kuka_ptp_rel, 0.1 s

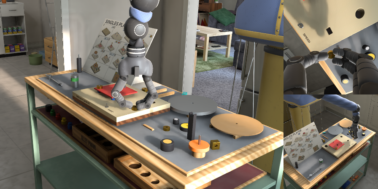R joints 101 13 -126 83 -58 15 14, 855 -32 77, 0 0 -100, -84 54 0, 11, tips 0 -18 158, 15 15 161, -15 15 161. Torso joints 813. Base. Camera 1512 808 500, -60 -73 -33, -78 62 3

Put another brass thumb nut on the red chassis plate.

PTP_REL {A1 0.37, A2 0.17, A3 -0.50, A4 0.28, A5 0.22, A6 0.34, A7 -4.09}
GRIP(0.0)
